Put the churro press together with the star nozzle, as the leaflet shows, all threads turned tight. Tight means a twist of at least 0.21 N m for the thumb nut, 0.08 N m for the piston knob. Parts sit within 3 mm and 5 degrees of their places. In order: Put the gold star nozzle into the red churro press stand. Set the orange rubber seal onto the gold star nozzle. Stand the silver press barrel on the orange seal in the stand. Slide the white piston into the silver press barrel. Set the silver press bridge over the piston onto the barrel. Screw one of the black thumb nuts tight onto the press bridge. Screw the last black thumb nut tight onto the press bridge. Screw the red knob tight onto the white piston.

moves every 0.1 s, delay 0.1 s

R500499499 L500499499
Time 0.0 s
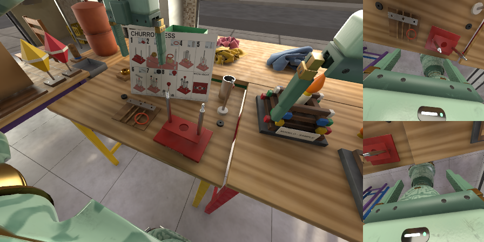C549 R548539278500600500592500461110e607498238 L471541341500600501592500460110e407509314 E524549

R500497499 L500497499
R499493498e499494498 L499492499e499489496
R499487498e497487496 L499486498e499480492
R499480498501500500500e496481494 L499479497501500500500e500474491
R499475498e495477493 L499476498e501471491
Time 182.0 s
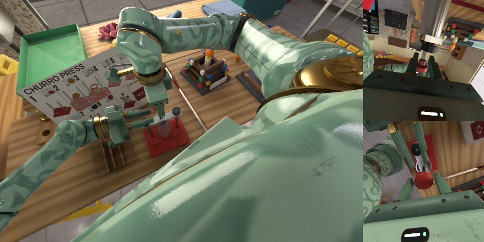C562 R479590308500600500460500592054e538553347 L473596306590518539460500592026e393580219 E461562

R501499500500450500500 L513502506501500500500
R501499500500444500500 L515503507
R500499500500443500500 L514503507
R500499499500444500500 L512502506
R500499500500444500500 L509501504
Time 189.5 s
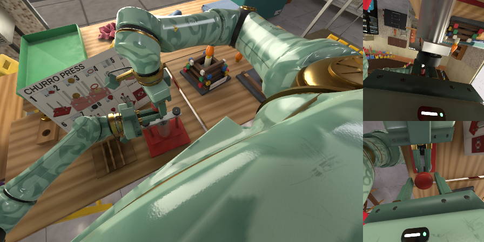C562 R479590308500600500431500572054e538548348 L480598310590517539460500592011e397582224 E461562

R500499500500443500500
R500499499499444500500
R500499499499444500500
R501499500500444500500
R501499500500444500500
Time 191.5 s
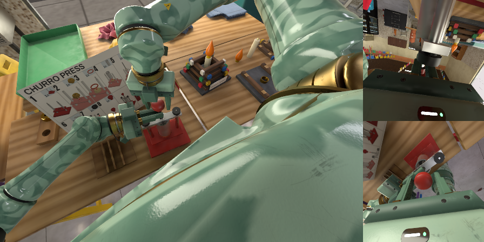C562 R479589308500600500599500517054e538520348 L480598310590517539460500592011e397582224 E461562

R500499500500443500500
R500499499501444499500
R501500499501444499500
R500500499500443500500
R501499500500456500500
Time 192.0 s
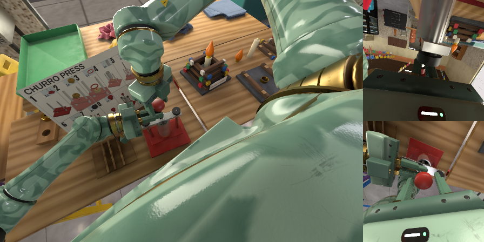C562 R478590308500600500528500596054e537514346 L480598310590517539460500592011e397582224 E461562

R501499500500478500500
hold
hold
R500499500500500500460
R500499499500500500460
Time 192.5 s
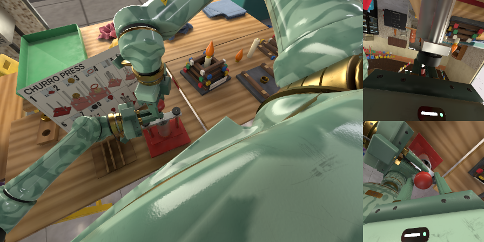C562 R479589308500600500517500599041e537513346 L480598310590517539460500592011e397582224 E461562

R500500499500500500460
R500500500500500500490
R500500500500513500490
R500500500500535500490
R500500500500550500500
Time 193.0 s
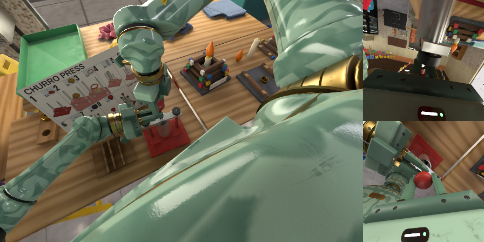C562 R479589308500600500539500592040e537514346 L480598310590517539460500592011e397582224 E461562

R500500500500555500500
R500500500500557500500
R500500500500557500500
R501500500501557500500
R501500500501556500500
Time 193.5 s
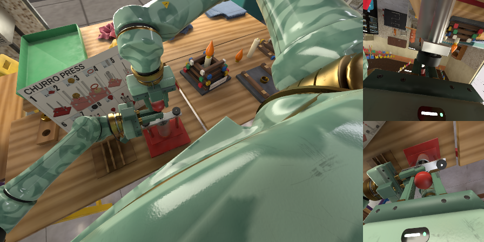C562 R478589308500600500599500515040e538520348 L480598310590517539460500592011e397582224 E461562

R501500500500557500500
R500500500500557500500
R500500500501557500500
R501500500501556500500
R501500500501556500500
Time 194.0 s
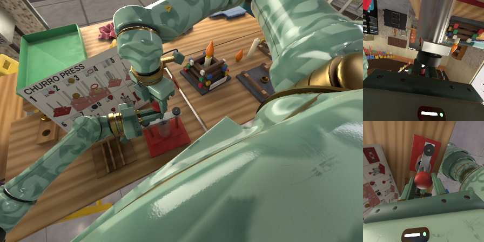C562 R478589308500600500556500417040e538526349 L481598310590517539460499592011e397582224 E461562

R501500500501556500500
R501500500501557500500
R501500500501557500500
R501500500501557500500
R501500500501556500500
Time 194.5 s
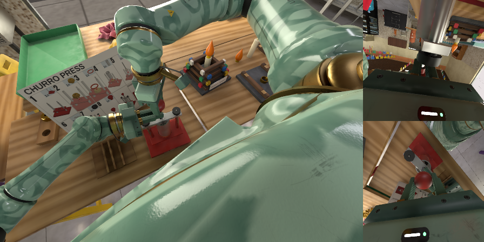C562 R478589308500600499457499410040e539533349 L481598310590517539460499592011e397582224 E461562

R501500500501556500500
R501500500501556500500
R501500499501557499500
R501500499501557499500
R501500499500556499500
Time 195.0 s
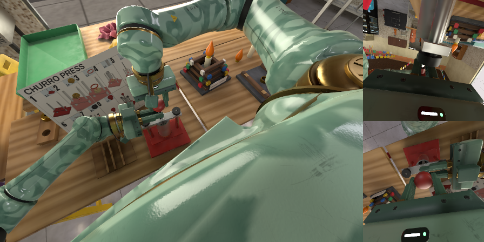C562 R478589308499600500401499490040e539540349 L481598310591517539461499592011e397582224 E461562

R501500499500556500500
R501500499500557500500
R501500499500557499500
R500500499499556500500
R500500499500556500500
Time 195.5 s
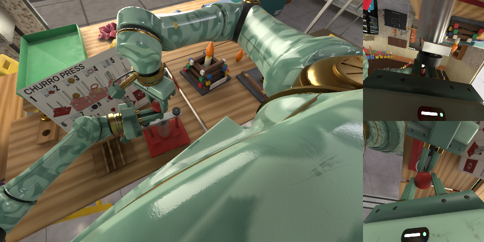C562 R479590308500600500432500573040e538548348 L480598310590517539460500592011e397582224 E461562

R500500499500544500500
R500500499500522500500
hold
hold
R500500500500500500514
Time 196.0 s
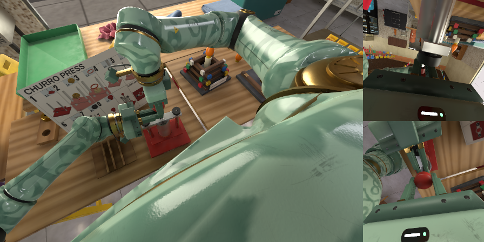C562 R479590308500600500466500594040e537552347 L480598310590517539460499592011e397582224 E461562

hold
hold
hold
R501500499500496500500
R501500499500477500500
